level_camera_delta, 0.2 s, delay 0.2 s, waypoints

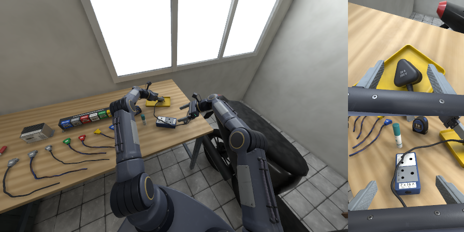R 44 552 553, -83 55 11, 14 1 99, 106. L -119 604 810, 64 55 53, 64 0 -77, 77. Camera 672, 0 72 70, 100 0 0

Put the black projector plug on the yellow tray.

R500500500500501500500 L470438476499500500500
